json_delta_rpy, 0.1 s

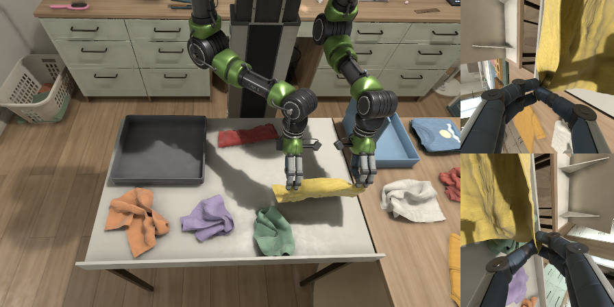R 482 41 176, 81 0 -59, 59 -1 81, 0, tips 0 -3 146, 12 5 147, -12 5 147. L 482 251 177, 80 0 -60, -60 0 -80, 0, tips 0 6 142, 12 -5 144, -12 -6 145. Base. Camera 828 -177 868, -55 5 -83, 4 100 3

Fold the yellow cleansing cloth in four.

{"right": {"position": {"x": 8.4, "y": 0.0, "z": -6.6}, "rotation": {"roll": 0.0, "pitch": 0.9, "yaw": 0.0}}, "left": {"position": {"x": 8.3, "y": -0.1, "z": -6.5}, "rotation": {"roll": 0.0, "pitch": 0.9, "yaw": 0.0}}}
